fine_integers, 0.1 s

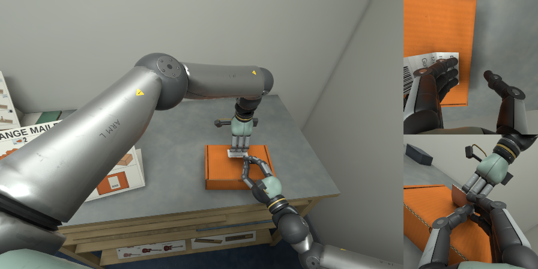R 553 -46 124, 82 58 1, 46 -65 60, 0, tips 0 -6 144, 23 1 146, 0 8 147, -23 3 146. L 660 4 98, 9 4 -100, 97 24 10, 49, tips 0 35 145, 23 -32 147, 0 -32 146, -23 -32 146. Base. Camera 132 17 686, 66 16 -73, 24 -97 0
55259,-4648,12406,17746,12951,22128,0,0,-584,14374,2303,99,14569,0,792,14695,-2303,276,14554,66013,417,9773,19070,24330,1348,4935,0,3486,14505,2303,-3246,14666,0,-3219,14648,-2303,-3183,14629,0,0,0

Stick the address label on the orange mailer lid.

55230,-4658,12427,17741,12955,22153,0,0,-610,14331,2303,166,14536,0,783,14641,-2303,324,14513,65961,446,9217,19074,24329,1508,5079,0,3452,14501,2303,-3405,14728,0,-3419,14748,-2303,-3379,14772,-2,5,-4
